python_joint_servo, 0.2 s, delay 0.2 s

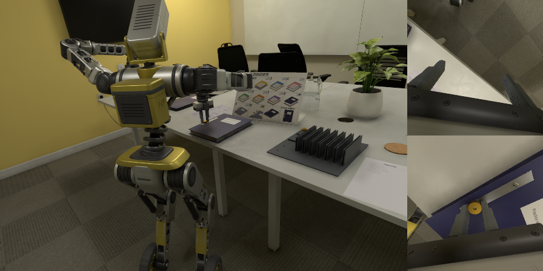R joints 75 23 -92 90 76 -83 -156, 444 -57 51, 0 1 -100, 71 -71 0, 24. L joints -22 124 29 116 120 -79 38, 364 302 274, 0 0 -100, 0 100 0, 110. Torso joints 368. Base. Camera -817 -524 548, 85 33 -40, 31 -94 -10
right.servo_j([1.313, 0.394, -1.598, 1.579, 1.331, -1.440, -2.726])
right.gripper.move(0.024)
left.servo_j([-0.377, 2.158, 0.505, 2.031, 2.087, -1.387, 0.669])
left.gripper.move(0.110)
torso.move(0.368)
base.move(0.000, 0.000, 0.000)

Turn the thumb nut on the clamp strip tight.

right.servo_j([1.266, 0.395, -1.537, 1.580, 1.283, -1.484, -1.788])
right.gripper.move(0.001)
left.servo_j([-0.377, 2.160, 0.507, 2.030, 2.089, -1.389, 0.669])
